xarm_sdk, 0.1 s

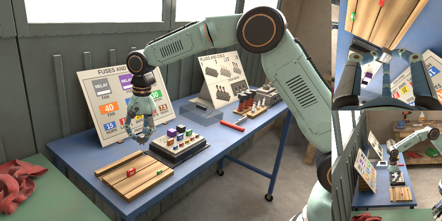R 529 16 99, -1 0 -100, 96 -27 -1, 27, tips 0 -20 145, 19 10 146, -19 10 146. Base. Camera 107 652 507, 43 -82 -38, -88 -48 4
arm.set_servo_cartesian([528.9, 16.0, 99.2, -179.6, -0.2, 74.5])
arm.set_gripper_position(159)
arm.move_thumb(0.0, -20.5, 145.4)
arm.move_index(19.0, 10.3, 146.3)
arm.move_middle(-19.4, 9.8, 146.2)
base.move(0.0, 0.0, 0.0)

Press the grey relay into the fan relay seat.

arm.set_servo_cartesian([512.2, -32.9, 99.8, -179.5, 0.1, 74.4])
arm.set_gripper_position(69)
arm.move_thumb(0.0, -9.1, 140.7)
arm.move_index(-0.5, 1.4, 136.7)
arm.move_middle(0.7, 0.8, 136.2)
